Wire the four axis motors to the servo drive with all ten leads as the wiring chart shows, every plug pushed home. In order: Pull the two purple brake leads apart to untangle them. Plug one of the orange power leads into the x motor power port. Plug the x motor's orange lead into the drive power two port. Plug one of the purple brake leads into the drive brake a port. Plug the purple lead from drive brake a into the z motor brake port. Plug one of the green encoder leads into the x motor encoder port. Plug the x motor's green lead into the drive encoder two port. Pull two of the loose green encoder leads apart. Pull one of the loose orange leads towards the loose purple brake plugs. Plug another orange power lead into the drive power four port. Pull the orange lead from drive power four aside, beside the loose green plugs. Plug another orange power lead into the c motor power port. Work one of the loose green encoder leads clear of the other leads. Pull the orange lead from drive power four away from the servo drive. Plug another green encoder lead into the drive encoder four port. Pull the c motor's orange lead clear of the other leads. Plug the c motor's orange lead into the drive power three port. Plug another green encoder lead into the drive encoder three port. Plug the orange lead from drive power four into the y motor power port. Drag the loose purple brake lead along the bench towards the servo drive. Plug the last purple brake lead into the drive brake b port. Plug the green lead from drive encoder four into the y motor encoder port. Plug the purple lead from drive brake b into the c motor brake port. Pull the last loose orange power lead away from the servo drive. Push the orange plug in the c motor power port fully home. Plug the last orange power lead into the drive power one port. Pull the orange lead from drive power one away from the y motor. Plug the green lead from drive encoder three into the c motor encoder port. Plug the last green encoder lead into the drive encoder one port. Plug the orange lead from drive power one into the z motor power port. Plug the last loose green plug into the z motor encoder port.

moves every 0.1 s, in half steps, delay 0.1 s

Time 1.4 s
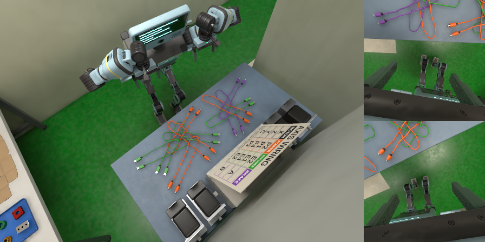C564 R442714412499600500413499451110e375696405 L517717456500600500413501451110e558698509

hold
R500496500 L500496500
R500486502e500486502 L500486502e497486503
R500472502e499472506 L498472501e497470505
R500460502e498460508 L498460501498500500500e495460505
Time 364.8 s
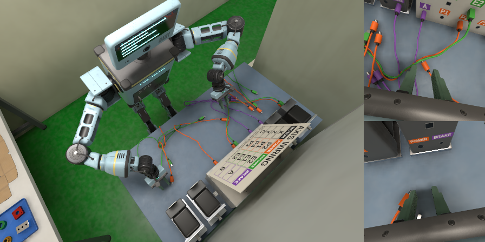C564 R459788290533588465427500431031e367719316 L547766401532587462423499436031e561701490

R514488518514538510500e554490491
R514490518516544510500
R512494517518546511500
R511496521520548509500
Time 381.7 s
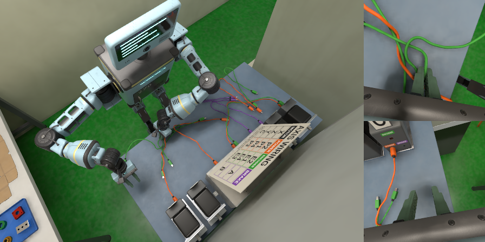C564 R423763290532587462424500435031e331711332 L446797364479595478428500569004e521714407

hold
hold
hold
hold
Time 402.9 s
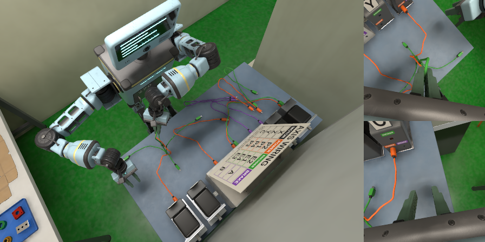C564 R424763290532587462424500435031e331710331 L454729345491593464403500525004e518674415

hold
hold
hold
L498494500
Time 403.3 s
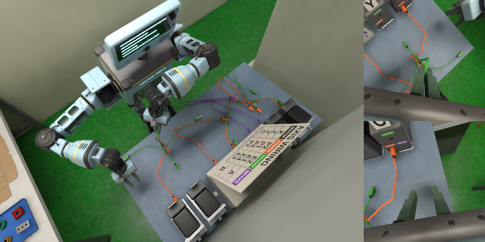C564 R424763290532587462424500435031e331710331 L454729345491593464403500525004e518674415

L499486498498502500500
L498476493496504501500
L499468489496502501500
L500462490496502501500
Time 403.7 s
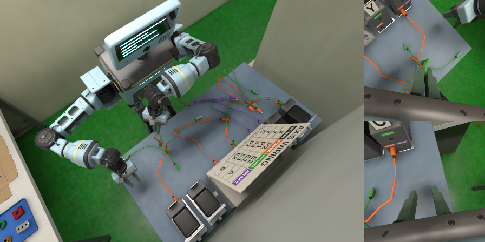C564 R424763290532587462424500435031e331710331 L454725344490592463404500527004e518673415

L499462489494504501500e496484507
L499464489494504501500e496484507
L499466489496504501500e497490505
L499474494
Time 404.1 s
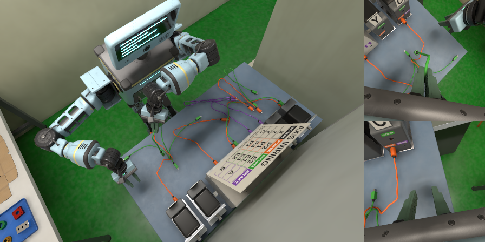C564 R424763290532587462424500435031e331710331 L453717342488591459405500530004e517670416

L501482496498502501500
hold
hold
hold
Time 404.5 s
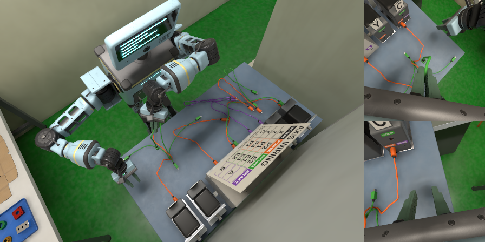C564 R424762290532587462424500435031e331711331 L453714341487590459405500531004e517669417

hold
hold
hold
hold
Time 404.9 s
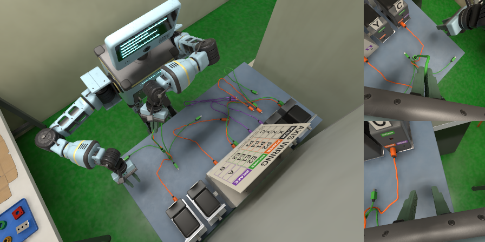C564 R424763290532587462424500435031e331711331 L453714341487590459405500531004e517669416

hold
hold
hold
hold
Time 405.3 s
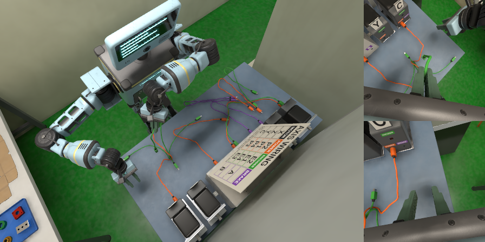C564 R424763290532587462424500435031e331711331 L453714341487590459405500531004e517669416

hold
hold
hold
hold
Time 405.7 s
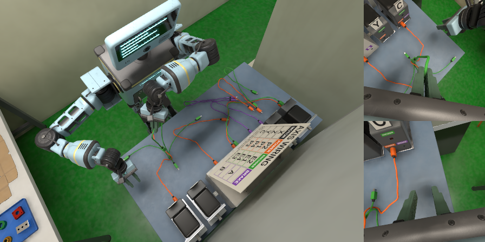C564 R424763290532587462424500435031e331711331 L453714341487590459405500531004e517669416

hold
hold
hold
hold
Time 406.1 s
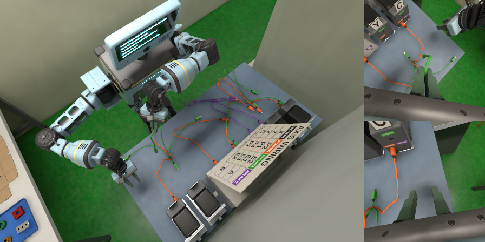C564 R424763290532587462424500435031e331711331 L453714341487590459405500531004e517669416

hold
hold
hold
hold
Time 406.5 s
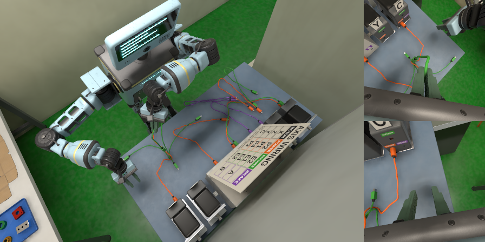C564 R424763290532587462424500435031e331711331 L453714341487590459405500531004e517669416

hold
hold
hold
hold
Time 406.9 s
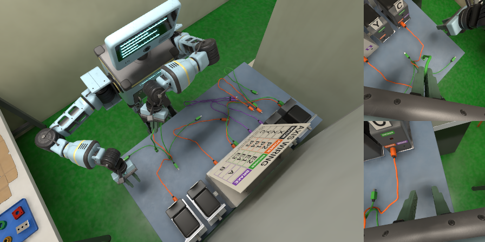C564 R424763290532587462424500435031e331711331 L453714341487590459405500531004e517669416

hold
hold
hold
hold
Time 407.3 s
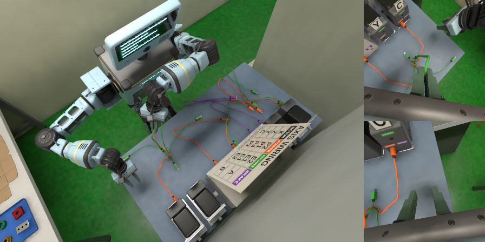C564 R424763290532587462424500435031e331711331 L453714341487590459405500531004e517669416

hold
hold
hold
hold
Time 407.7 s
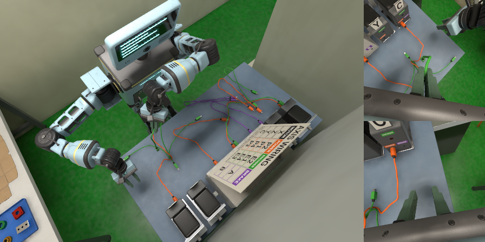C564 R424763290532587462424500435031e331711331 L453714341487590459405500531004e517669416

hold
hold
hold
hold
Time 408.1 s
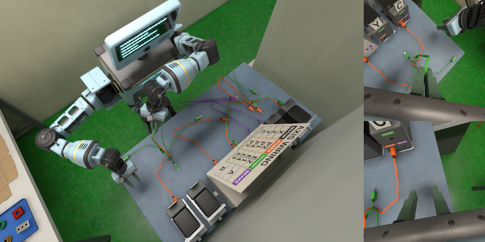C564 R424763290532587462424500435031e331711331 L453714341487590459405500531004e517669416

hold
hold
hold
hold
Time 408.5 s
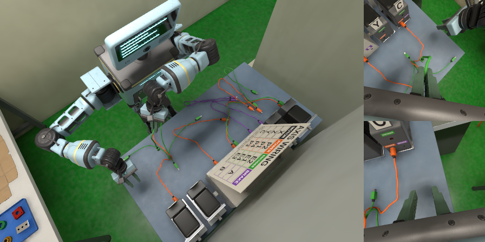C564 R424763290532587462424500435031e331711331 L453714341487590459405500531004e517669416

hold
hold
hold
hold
